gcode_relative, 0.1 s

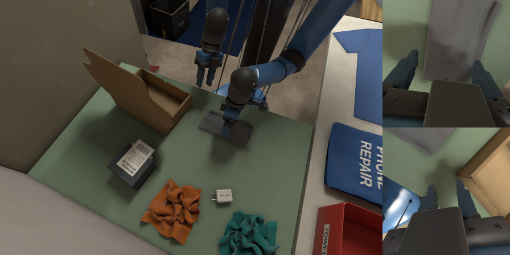R 408 -120 111, 42 2 -91, 72 -61 32, 36. L 507 35 54, 9 0 -100, -99 -5 -9, 94. Base. Camera 889 78 702, -41 -23 -88, -45 89 -2

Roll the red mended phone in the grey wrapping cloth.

T2 G91 G1 X1.6 Y-0.8 Z-4.2 A0.3 B0.6 C0.0 S94.0
